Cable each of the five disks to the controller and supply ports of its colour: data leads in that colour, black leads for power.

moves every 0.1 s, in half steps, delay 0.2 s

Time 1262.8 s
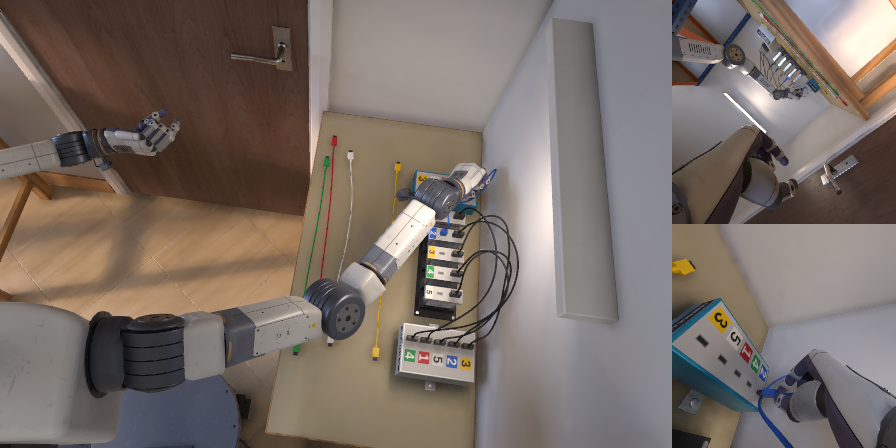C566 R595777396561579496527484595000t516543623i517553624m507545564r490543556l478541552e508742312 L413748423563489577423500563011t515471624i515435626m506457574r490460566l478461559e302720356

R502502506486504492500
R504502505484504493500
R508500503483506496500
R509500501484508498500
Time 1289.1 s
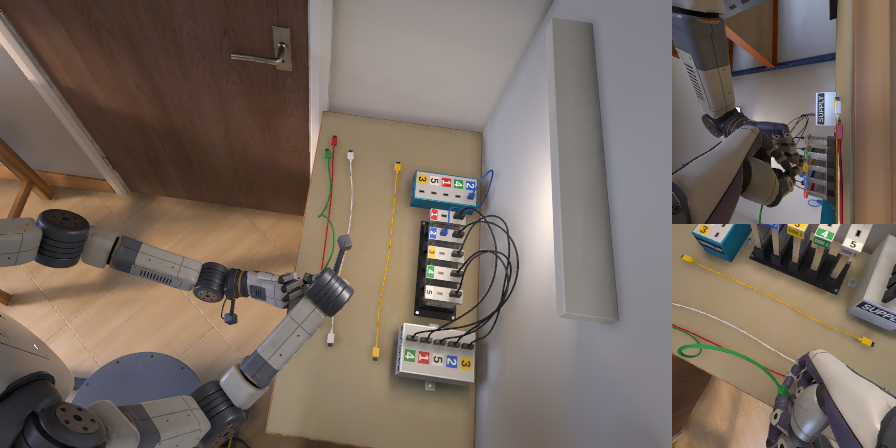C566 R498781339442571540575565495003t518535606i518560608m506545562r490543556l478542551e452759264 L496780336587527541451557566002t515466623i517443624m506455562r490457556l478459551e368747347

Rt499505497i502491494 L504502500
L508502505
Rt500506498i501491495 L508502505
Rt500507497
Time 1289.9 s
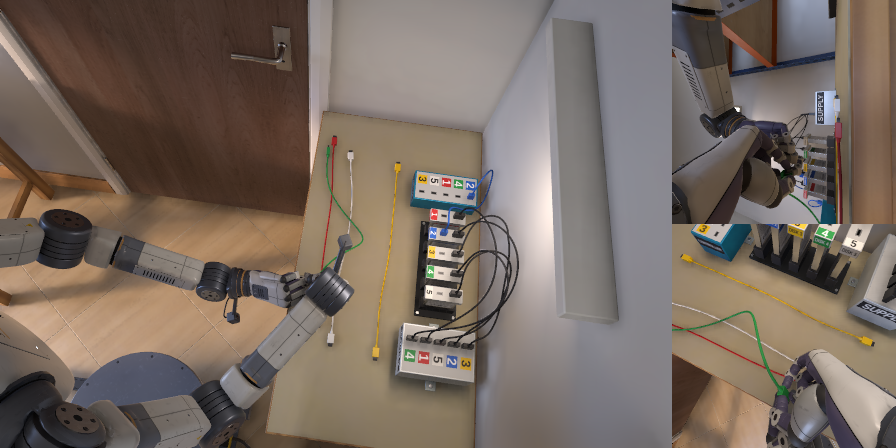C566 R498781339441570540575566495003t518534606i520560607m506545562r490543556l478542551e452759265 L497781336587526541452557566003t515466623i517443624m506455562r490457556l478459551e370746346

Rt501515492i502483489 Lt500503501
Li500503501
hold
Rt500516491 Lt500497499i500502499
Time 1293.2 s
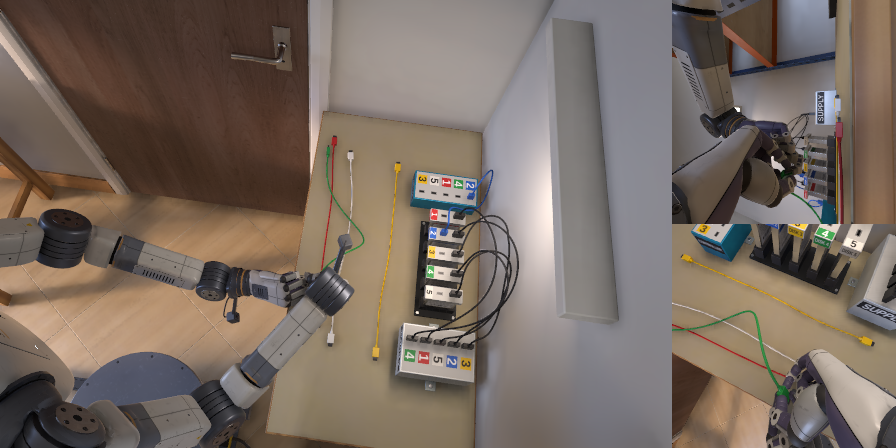C566 R498781339441570540575566495003t519534607i518560607m506545562r490543556l478542551e452759265 L497780337587526541452557566002t516467624i517442626m507457569r490460562l478461556e370746347

Lt499497499i500504499
Lt501491497i502510496m500500499r500499499l500499499
Lt502485495i503516493m500500497r500500497l501500497
Lt502482493i503517492l501500497
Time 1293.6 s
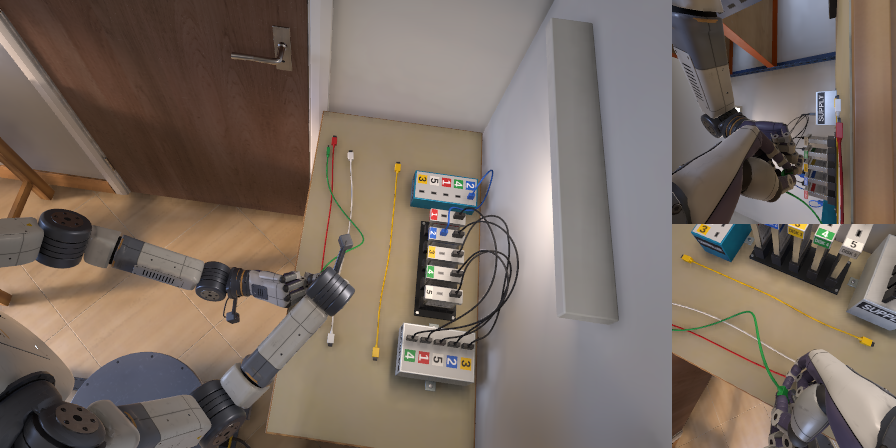C566 R498781339441570540575566495003t518534607i518560608m506545562r490543556l478542551e452758265 L497780336587526541452557566000t515465625i516444627m507456574r490460565l479461560e370746347

Lt502481493i503518492m500500497r500500497l501499497
Li503517493m500500497r500500497l501500497
Lm500500497l500500498
Lm500500497r500500497l500500498
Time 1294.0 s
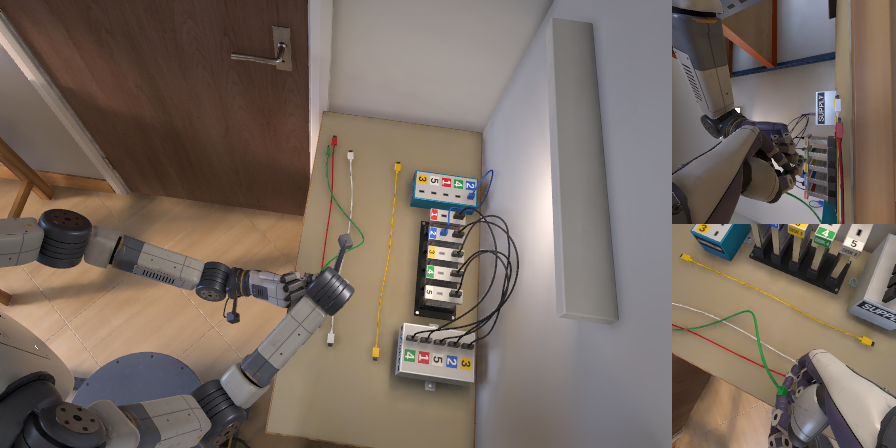C566 R498781339441570540575566494003t518534607i518560608m506545562r490543556l478542551e452758265 L497780336587526541452557566000t516464624i516446625m507456570r490460562l479460556e370746347

hold
Lm500500497r500499497l500499498
hold
Lm500500497r500499498l500499498
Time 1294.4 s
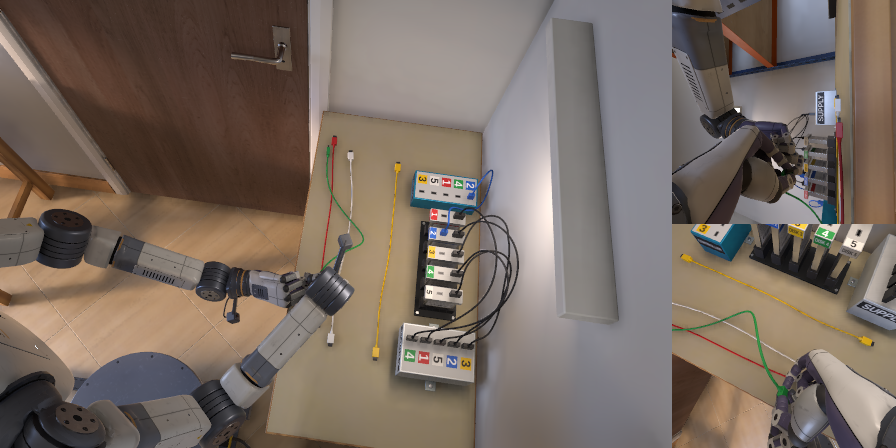C566 R498781339441570540575566495003t518534607i518560608m506545562r490543556l478542551e452759265 L497780336587526541452557566000t516464624i516445626m507456567r490460559l479460554e370746347

hold
hold
Rt499510495i503489494 Lt502478492i504521491m500499498r500499499l500499499
Rt500502499i501498499 Lt502477491i504522490
Rt500498500i499502500 Lr500499499
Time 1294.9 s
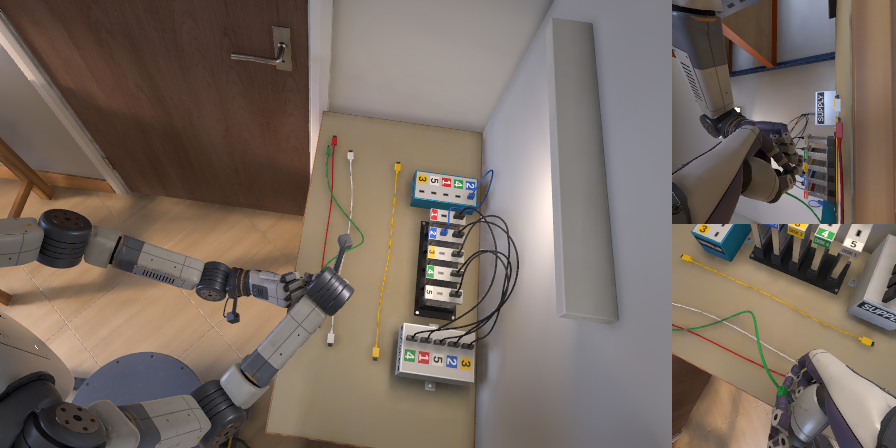C566 R498781339441570540575566495003t518534607i518560608m506545562r490543556l478542551e452759265 L497780336587526541452557566000t516464624i516445626m507456564r490459557l478459552e370746347

Rt500496500i499504500 Lt502477491r500499499
Rt499491502i498507500m500499502r500499501l500499501 Lr500498499
Rt498490501i499507500m500499506r500499502
Rt497490501i499504500r500498506l501498505
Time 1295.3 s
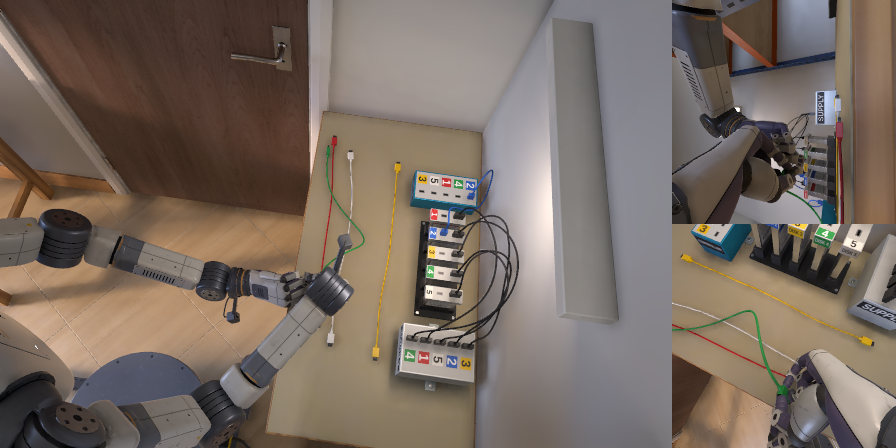C566 R498781339441570540575566495006t519533606i518563608m506545562r490543556l478542551e452759265 L497780337587526541452557566000t515463624i517445626m507455562r490458556l478458551e370746347

Rt497491500m500500506r500499504l501499504
R500496496t496492500m500500506
R511482489501498497500t495493500r500498503l500500502
R525470482503494492500m500500504r500498503
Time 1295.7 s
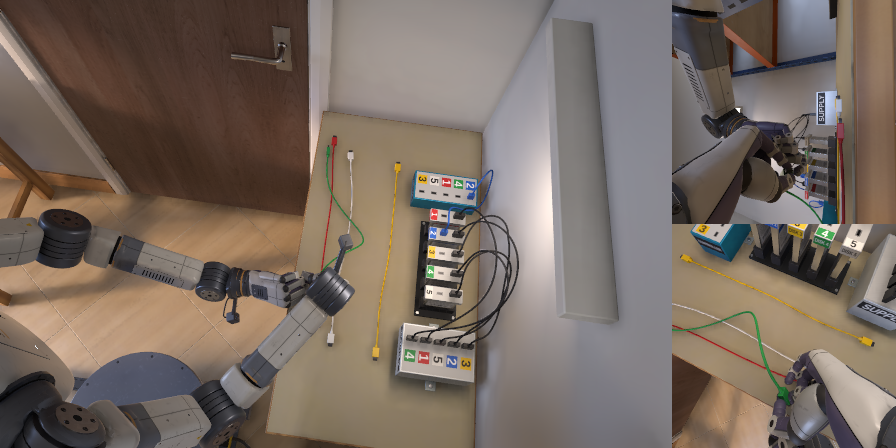C566 R498781339441570540575566495015t520526606i517568608m506544569r490541561l478540555e452758265 L497780336587526541452557566000t515463624i517445626m507455562r490457555l478458551e369746347

R534462476509488484500t494496499r500499503l500500502
R533464479513482473500t495499499 L498494507496500500500
R521476488519478467500t500503500r500501502l501500502 L491478505492502497500t502482494i502518493
R509492496520476464500t503505501 L482458509486502492500t502489497i501511496
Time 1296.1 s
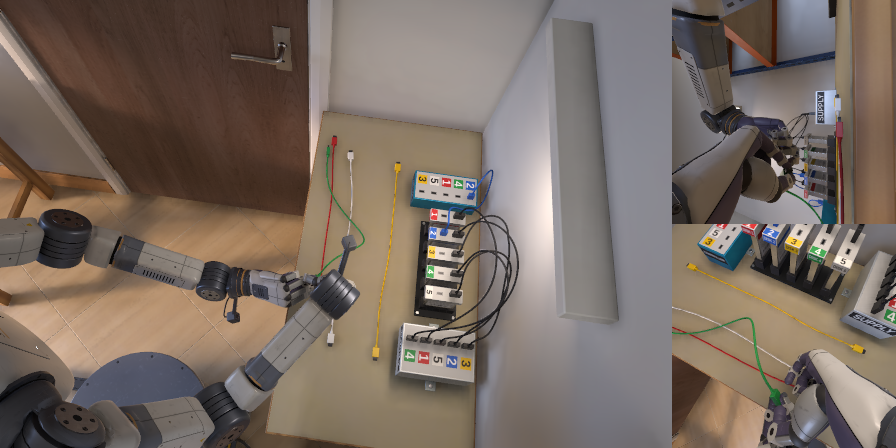C566 R503776335444573539580560501021t514520606i517568608m506544574r490539564l478539557e455758261 L497780337587526541451557566000t515463624i517445626m507455562r490456556l478458551e370746347

R501502502519478467500 L473436513479504489500
R497504503514482471500l500500501 L469420514473506485500t502490497
R495506504511488479500 L468406517467508483500e457492549
R497506503508492486500 L470400516467508481500t501487496i502513495e464488546
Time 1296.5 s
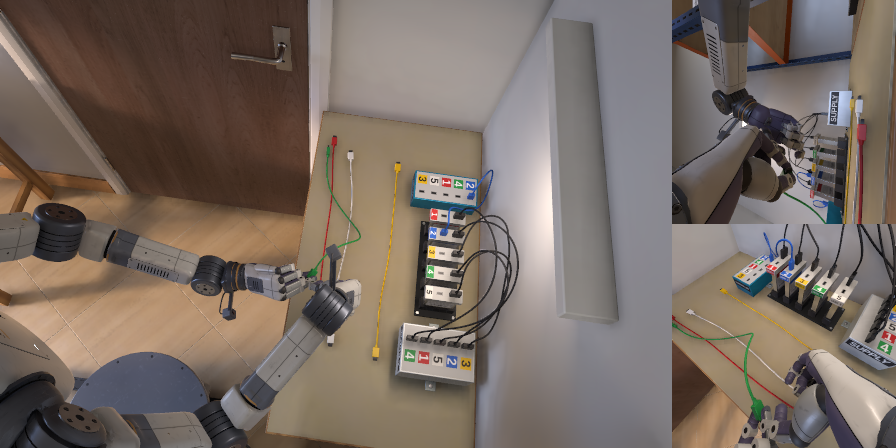C566 R505774335456580541590539521016t517525606i517568608m506544574r490540566l479539559e452760253 L493771339589526537456567560000t515464625i516444626m507455562r490456556l478458551e362747353

R499504503504496494500 L473398513465510481500t501488496i502512495
L478398511466510483500
L482396509466510483500t501489496i502511496
L486396508465510481500i502512496
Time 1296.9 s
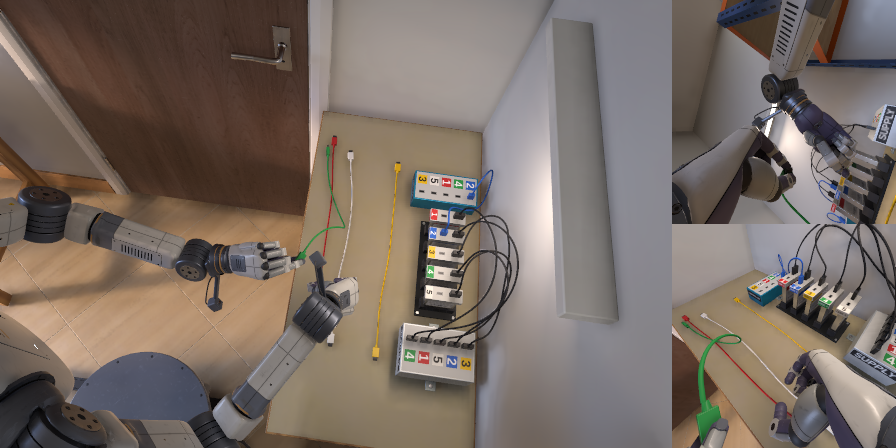C566 R505775335461582542592530527016t517525606i517568608m506544574r490540566l478539559e450761251 L488751341594523525468584544000t516463625i516444626m507455562r490456556l478458551e356744362

L488396507465510481500t501490497e498488516
L492398507465510481500e503488514
L495396504465510481500e509490507
L499396503466510483500e514492499
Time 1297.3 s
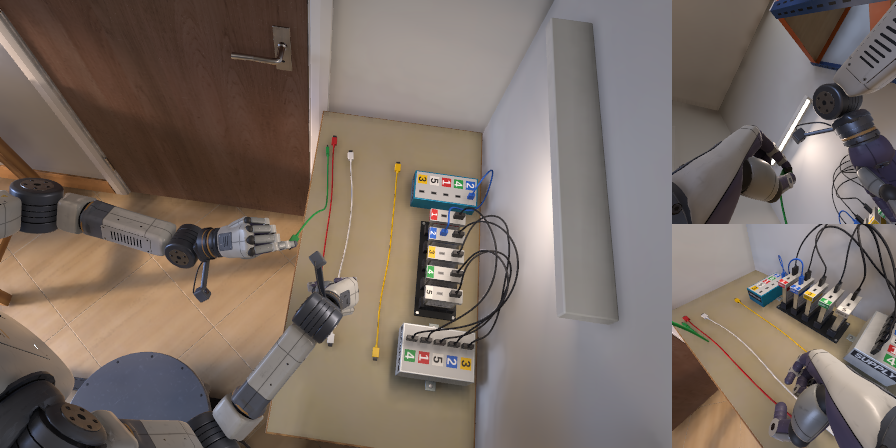C566 R505775335461582542592530527016t517525606i517568608m506544574r490540566l478539559e450761251 L485729342598516513481595523000t516463624i516444626m507455562r490456556l478458551e354742365

L500396500466510483500e519494495
L502398499466510483500e524494491
L506398498466510483500
L508400499466510483500
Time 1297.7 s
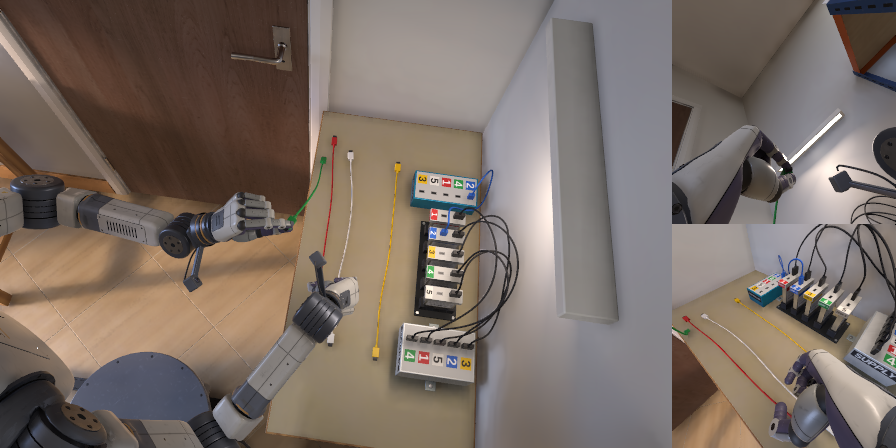C566 R505775335461582542592530527016t517525606i517568608m506544574r490540566l478539559e450761251 L485708342600507503493600500000t516463624i516444626m507455562r490456556l478458551e358741364

L507408497468510484500
L507422497473510487500e534488489
L507440497481506490500e528476506
L506460500487504494500e520474514
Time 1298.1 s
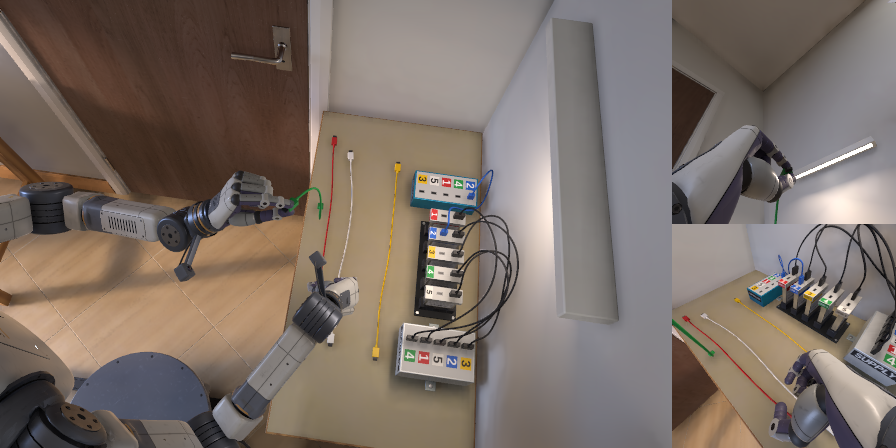C566 R505775335461582542592530527016t517525606i517568608m506544574r490540566l478539559e450761251 L486688342600496495503597477000t516463624i516444626m507455562r490456556l478458551e365740360

R500500500 L502480499e510484509
L500494500
hold
hold
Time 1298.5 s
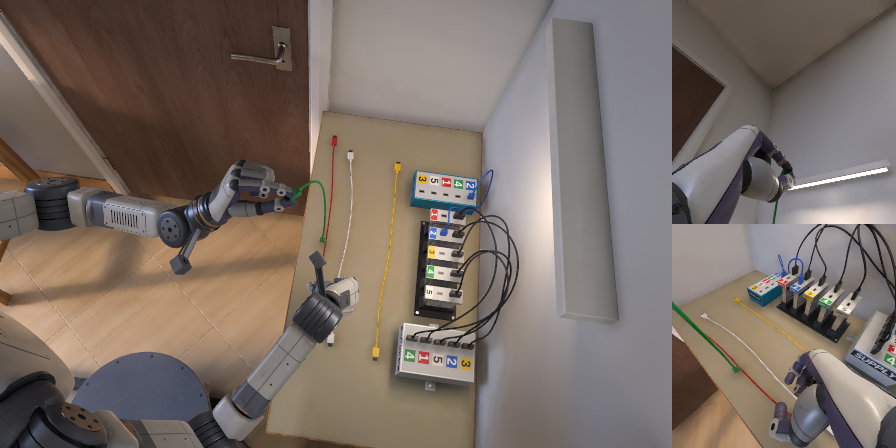C566 R505775335461582542592530527016t517525606i517568608m506544574r490540566l478539559e450761250 L487681341599492493505595469000t516463624i516444626m507455562r490456556l478458551e367736362

hold
hold
hold
hold
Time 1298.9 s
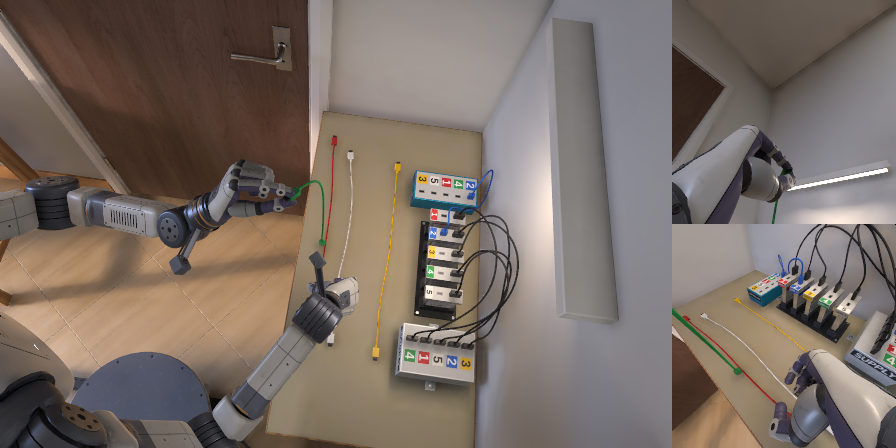C566 R505775335461582542592530527016t517525606i517568608m506544574r490540566l478539559e450761250 L487681341599492493505595469000t516463624i516444626m507455562r490456556l478458551e367736362

hold
Rt501497505i499504507
Rt501487514i498517515
Rt500473517i498530515
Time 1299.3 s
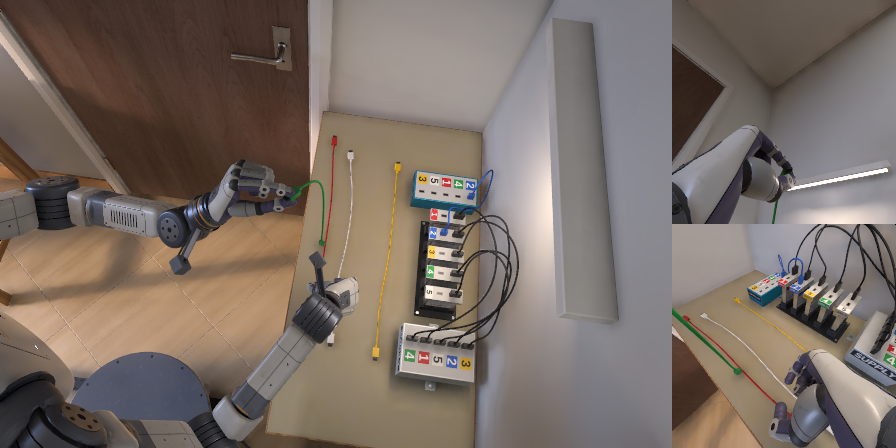C566 R505775335461582542592530527016t517525607i517568608m506544574r490540566l478539559e450761250 L487681341599492493505595469000t516463624i516444626m507455562r490456556l478458551e367736362

Rt497467510i499528508
Rt498476503
Rt498488499i500508499
hold
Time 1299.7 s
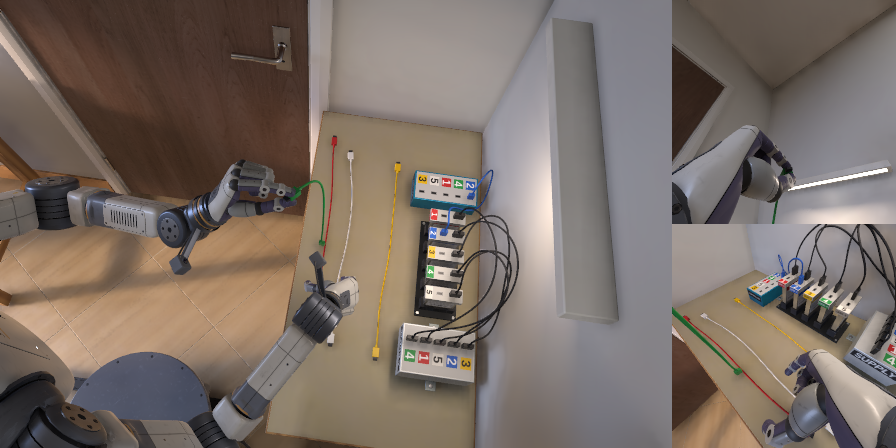C566 R505775335461582542592530527062t516495624i515601625m506544574r490540566l478539559e450761250 L487681341599492493505595469000t516463624i516444626m507455562r490456556l478458551e367736362

hold
hold
R493506503502494493500t500516501i500489502
R483512507501488485500
R472518511501482474500t500514501i500487501
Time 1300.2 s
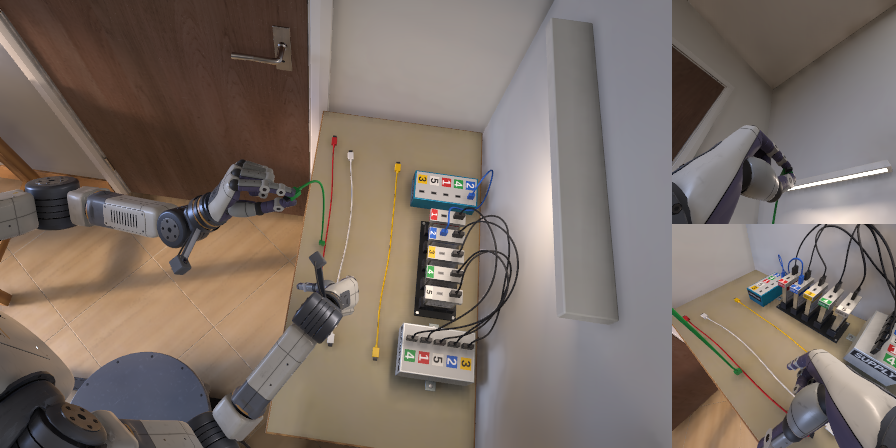C566 R505775335461582542592530527071t515489623i515605624m506544574r490540566l478539559e450761250 L487681341599492493505595469000t516463624i516444626m507455562r490456556l478458551e367736362

R465520514500478468500t500512500i500489500
R460524518501474463500t500513500i500490500 Lt499490497
R460524520500472461500t500512500i500489500
R460524520497472460500t500511500i500489500
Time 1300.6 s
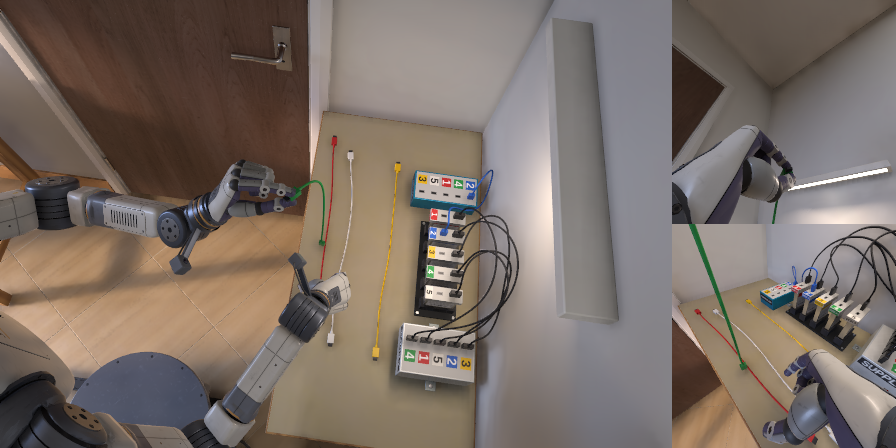C566 R499779338472588538591513539042t515509625i515588626m506544574r490540566l478539559e445763245 L487681341599492493505595469000t516463624i516444626m507455562r490456556l478458551e367736362

R463522521497472460500t500509500i500489500
R464520523496472461500t500499500i500498500
R465518526493472460500t501505499i501492499m500500499r500500499l501500499
R468514528491474461500t500500499i500497499m500499500r500500501l501500500
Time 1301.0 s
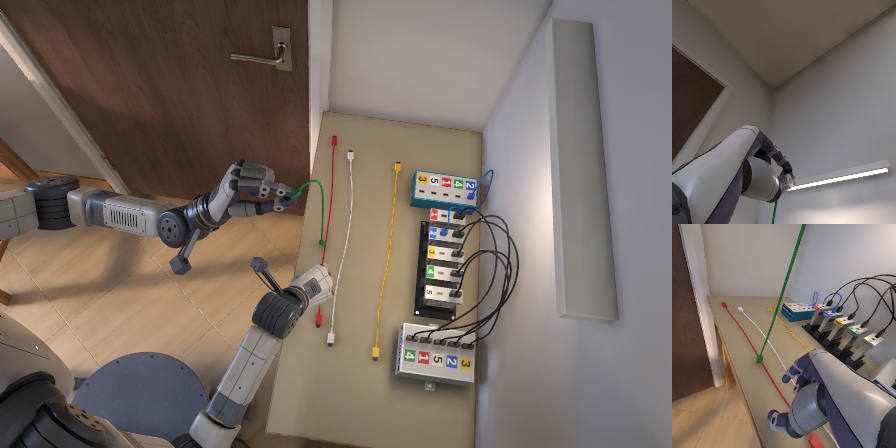C566 R492784342490594532582489557023t515522625i515575626m506544574r490540566l478539559e442764240 L487681341599492493505595469000t515463624i516444626m507455562r490456556l478458551e367736362

R471512531489474459500t501508499i501490499m500500498r500500499l500500499
R474506534487476460500t500501500i500498500m500500501r500500501l500500501
R478500538483476462500t500504500i500496500m500500499r500500499l500499500
R486492542478480461500t499498500i499502500m500500501r500500501l500500501
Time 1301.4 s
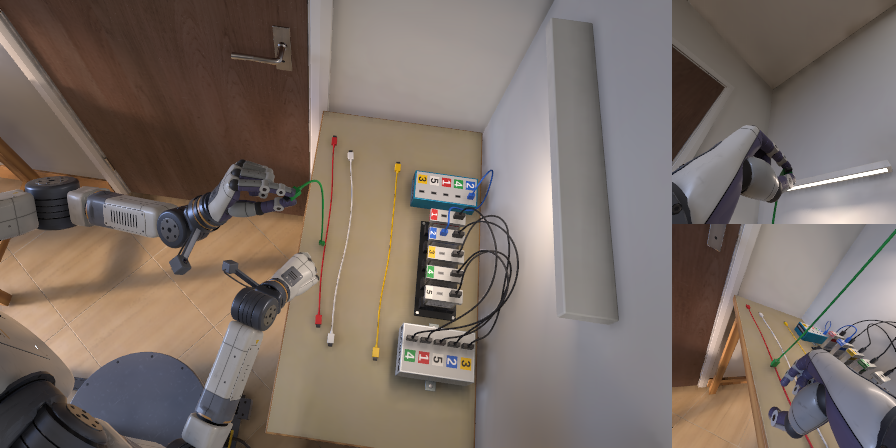C566 R487787347512596525564474572016t516525624i516568625m506544573r490540565l479539559e442764240 L487681341599492493505595469000t515463624i516444626m507455562r490456556l478458551e367736362

R494488545475484463500t500505499i500495499m500500499r500500499l500500499
R500480549471488464500t500499500i500502500m500500501r500500501l500500501
R508476553467490466500
R516478552465492466500
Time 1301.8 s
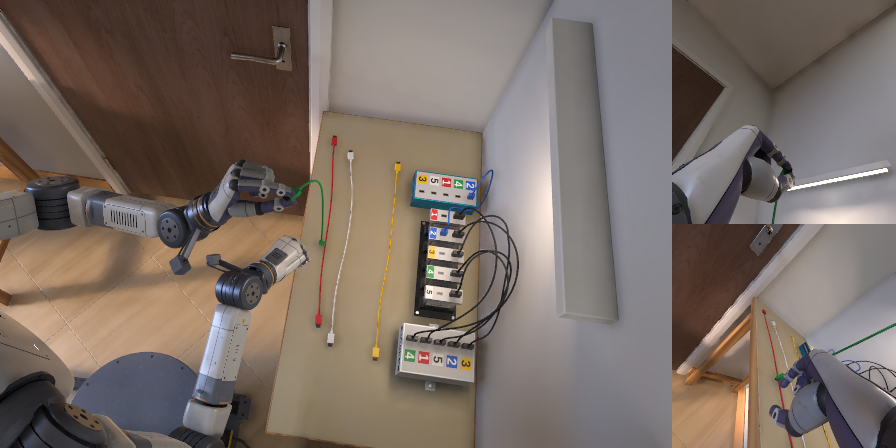C566 R486785355535593513546471584013t515527623i515566625m506544573r490540565l478539559e445763250 L487681341599492493505595469000t515463624i516444626m507455562r490456556l478458551e367736362

R523486549467492466500
R531502542471494470500
R538518532476494477500
R536526516486496486500
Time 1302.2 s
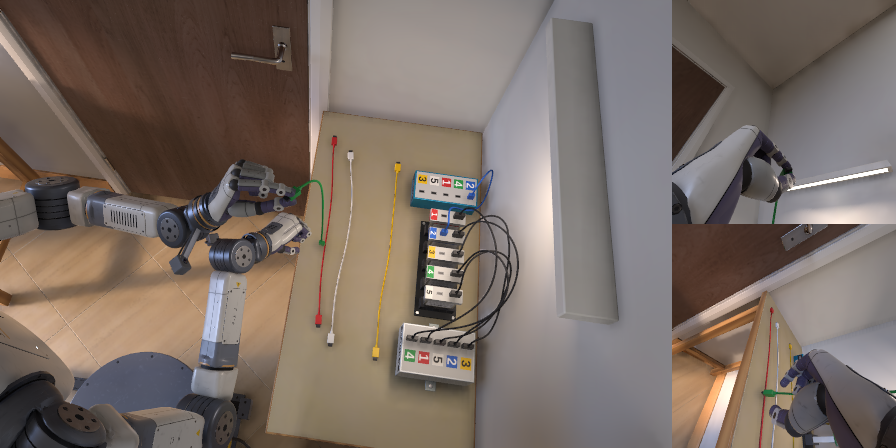C566 R490781365556583494535482592016t515525624i516569625m506543574r490540566l478539560e450760266 L487681341599492493505595469000t515463624i516444626m507455562r490456556l478458551e367736362

R528524506495498493500
R514516499499500498500
hold
hold
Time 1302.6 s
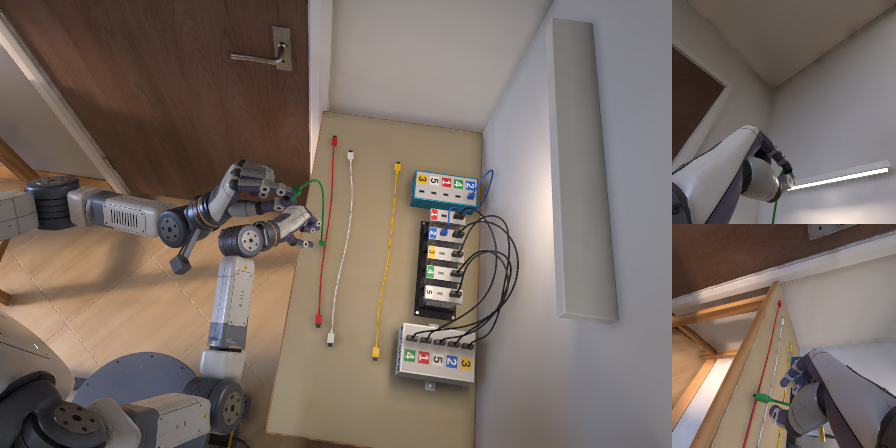C566 R497786368563577488533488594016t515525624i515569625m506544574r490540566l478539560e452758269 L487681341599492493505595469000t515463624i516444626m507455562r490456556l478458551e367736362

hold
hold
R510512498500496500500t500503501i500497501 Lt501490497
R518522497502494499500
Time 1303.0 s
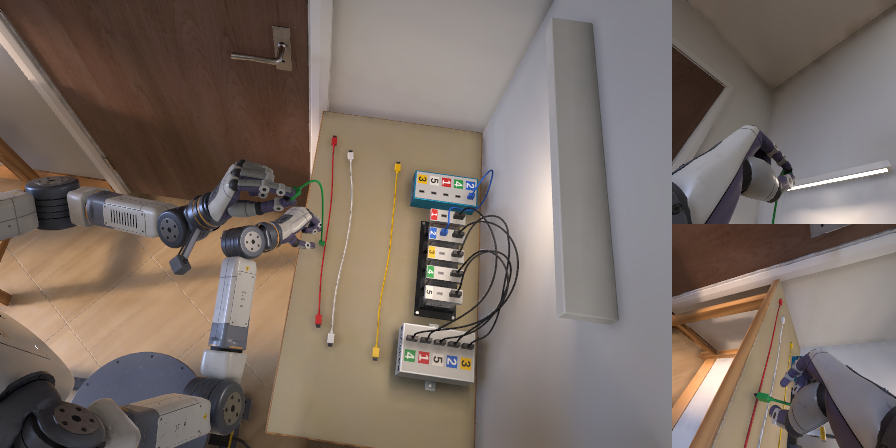C566 R497786368563577488533488594016t515525624i515569625m506544574r490540566l478539560e452758269 L487681341599492493505595469000t515463624i516444626m507455562r490456556l478458551e367736362

R522526496503494501500t500504500i500496500
R518522497t500502499l501500499
R512512498t500506498i500493498m500500499r500500499
Rt500502500i500497500m499500500
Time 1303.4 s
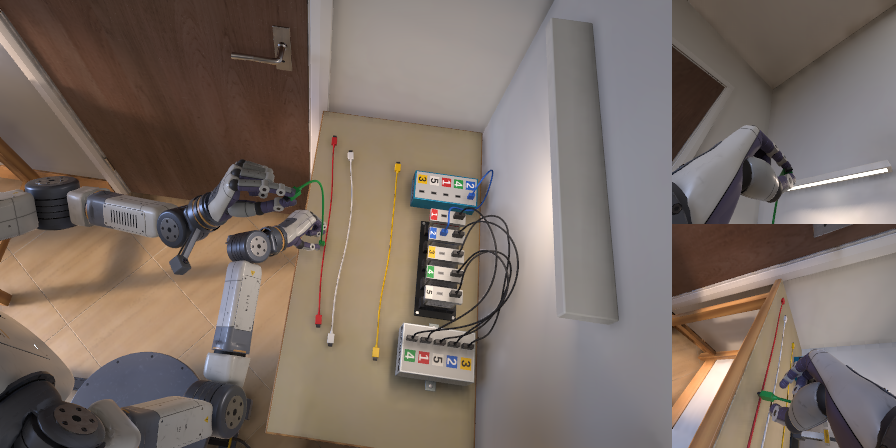C566 R500790367563577491529487595012t516528624i516566626m506543574r490540566l478539560e453758266 L487681341599492493505595469000t515463624i516444626m507455562r490456556l478458551e367736362

R500500500t500504499i500495499m500500499
Rt500500501i500499501m500500501
Rt499502501i500497501
Ri500498501
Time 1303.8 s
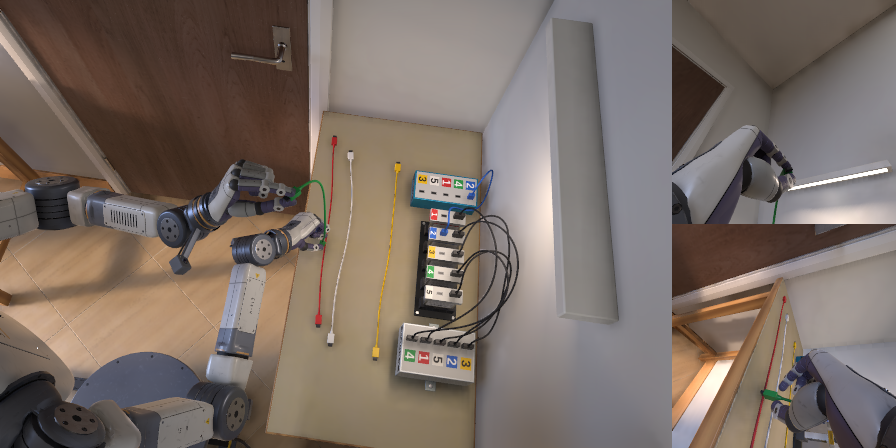C566 R501791367563577491529487595005t516532623i516561625m506543574r490540566l479539559e453758266 L487681341599492493505595469000t515463624i516444626m507455562r490456556l478458551e367736362

Rt500504500i501495500
Rt500505500i501493500
Rt500505500
Rt500505500i501493499
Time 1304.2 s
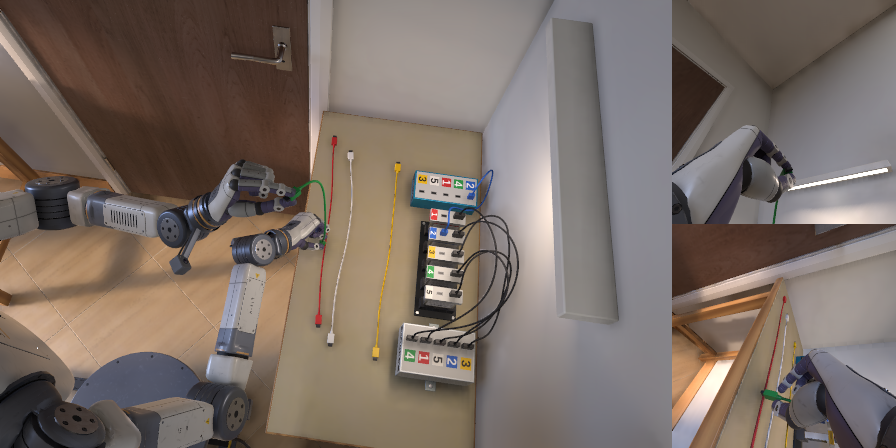C566 R501791367563577491529487595001t515535624i516558626m506543575r490540566l479539559e453758266 L487681341599492493505595469000t515463624i516444626m507455562r490456556l478458551e367736362

Rt501506498i501492497m500500499
Rt501512496i502486495m500500497r500501498l500501498
Rt501510497i502489497r500500497l500500497
Rm500500497r500500497
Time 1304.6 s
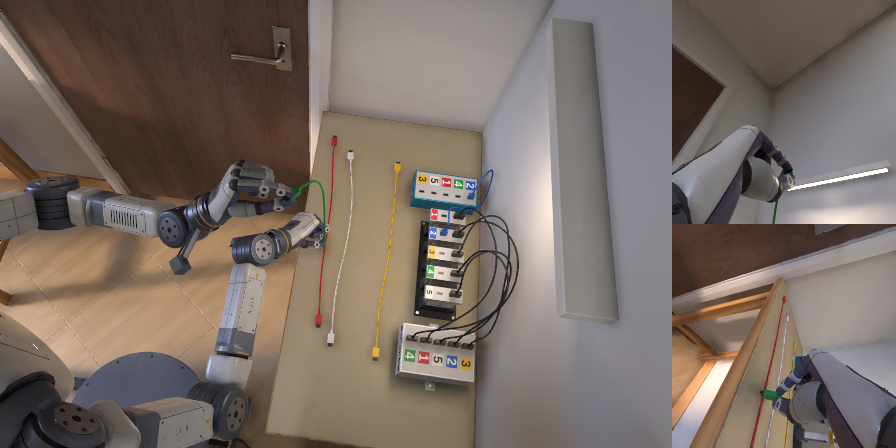C566 R501791367563577491529487595000t515537625i516553626m506543574r490540566l479539559e453758266 L487681341599492493505595469000t515463624i516444626m507455562r490456556l478458551e367736362

R502500499m500500497r500500497l500500498
R502498499t500510497i501491497m500500497l500501498
R502494499t500512496i501490496m500500497r500501498
R500490500t499514495i501488495m500500497r500501498l500501498
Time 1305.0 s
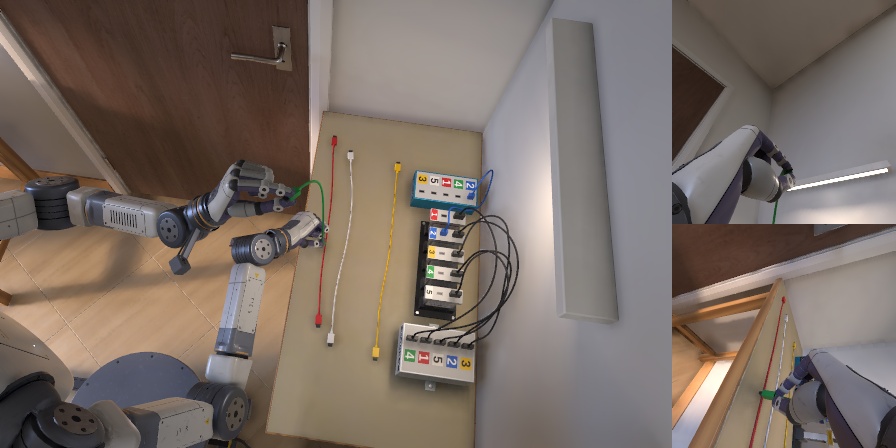C566 R501790367563577491529487595000t517538625i518550625m506544570r490540562l479539556e454758266 L487681341599492493505595469000t515463624i516444626m507455562r490456556l478458551e367736362

Rt499510497i501492497m500500497r500501497l500501498
Rm500500497l500501498
Rm500501498r500501498l500501498
Rm500501498
